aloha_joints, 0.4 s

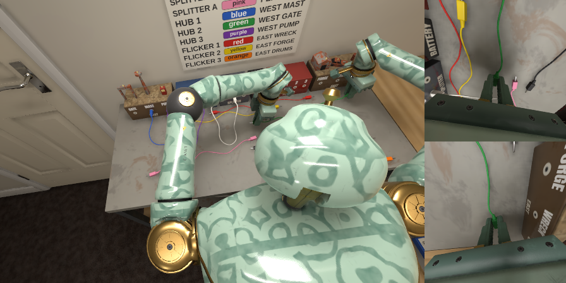R joints 128 59 -109 88 -126 110 -106, 594 -428 40, 2 -17 -99, 99 13 0, 11. L joints 128 -5 -107 76 -104 105 -48, 536 -47 40, 1 17 -98, -100 2 -1, 11. Torso joints 133. Base. Camera 85 122 692, 51 2 -86, -13 -99 -9
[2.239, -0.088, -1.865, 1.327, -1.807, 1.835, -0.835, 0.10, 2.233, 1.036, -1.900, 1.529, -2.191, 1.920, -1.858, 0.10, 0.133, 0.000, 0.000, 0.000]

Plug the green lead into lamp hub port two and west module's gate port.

[2.351, -0.003, -1.845, 1.419, -1.772, 1.869, -1.076, 0.00, 2.346, 1.009, -1.900, 1.611, -2.178, 2.007, -2.004, 0.00, 0.133, 0.000, 0.000, 0.000]
